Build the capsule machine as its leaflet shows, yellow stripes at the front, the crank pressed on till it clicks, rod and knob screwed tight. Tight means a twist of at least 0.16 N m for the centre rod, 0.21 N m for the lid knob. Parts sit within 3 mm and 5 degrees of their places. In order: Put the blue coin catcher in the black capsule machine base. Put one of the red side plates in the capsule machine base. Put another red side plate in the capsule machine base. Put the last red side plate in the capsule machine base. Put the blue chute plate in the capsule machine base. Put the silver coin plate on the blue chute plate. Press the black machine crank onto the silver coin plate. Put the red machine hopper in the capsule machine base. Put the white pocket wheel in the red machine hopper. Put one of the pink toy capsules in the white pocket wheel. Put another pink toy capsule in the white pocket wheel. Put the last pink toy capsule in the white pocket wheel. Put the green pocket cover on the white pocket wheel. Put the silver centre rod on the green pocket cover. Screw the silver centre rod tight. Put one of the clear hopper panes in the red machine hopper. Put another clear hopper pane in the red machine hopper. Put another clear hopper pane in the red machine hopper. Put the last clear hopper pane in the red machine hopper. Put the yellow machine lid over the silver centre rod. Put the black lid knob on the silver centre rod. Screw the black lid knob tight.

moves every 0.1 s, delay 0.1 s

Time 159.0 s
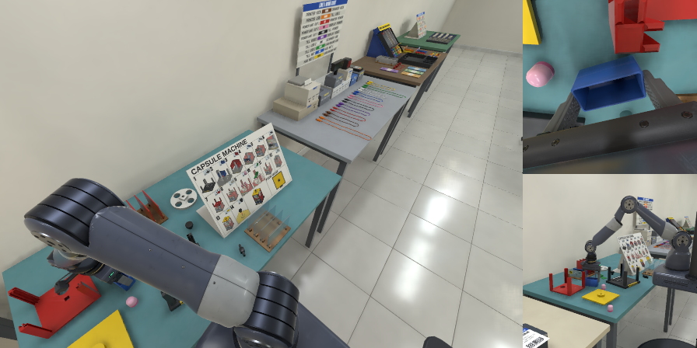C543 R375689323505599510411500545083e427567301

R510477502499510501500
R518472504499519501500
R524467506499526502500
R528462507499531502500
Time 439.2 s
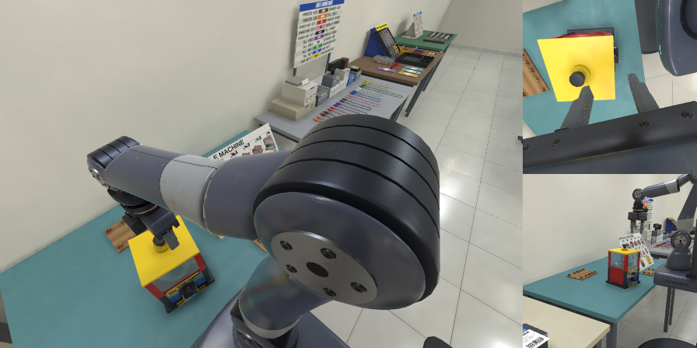C543 R444610314499600500576501435055e513526272

R517492490
R509496495
R503499498
hold
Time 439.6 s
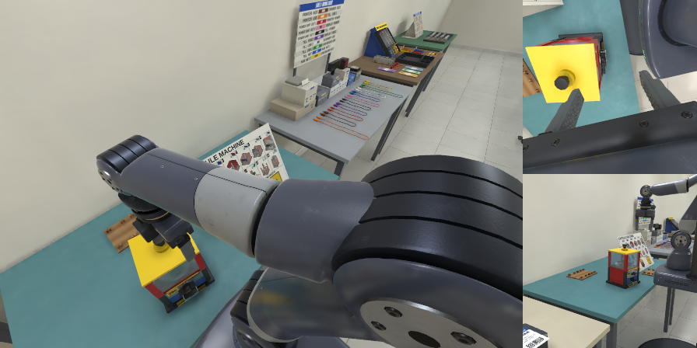C543 R452606309499600500576501435080e523529266

hold
hold
hold
hold
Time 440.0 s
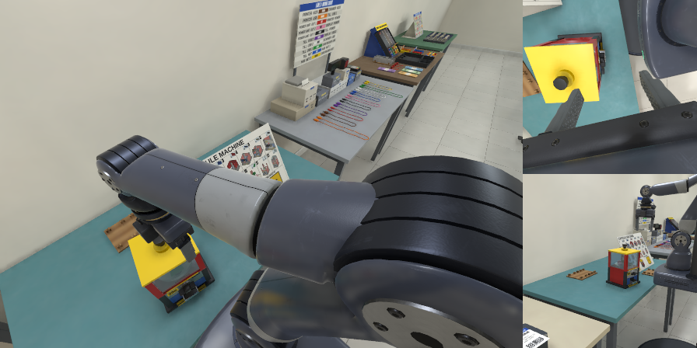C543 R452606309499600500576500435080e523529267

hold
hold
hold
hold
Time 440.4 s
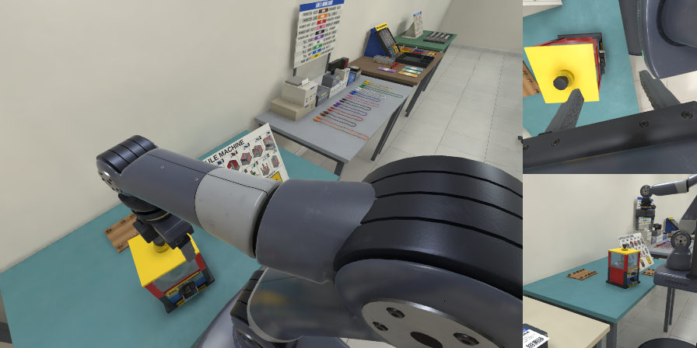C543 R452606309499600500576500435080e523528267

hold
hold
hold
hold
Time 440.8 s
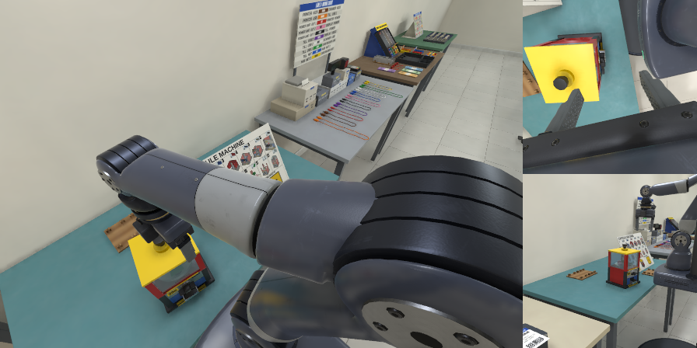C543 R452606309499600500576500435080e523528267

done
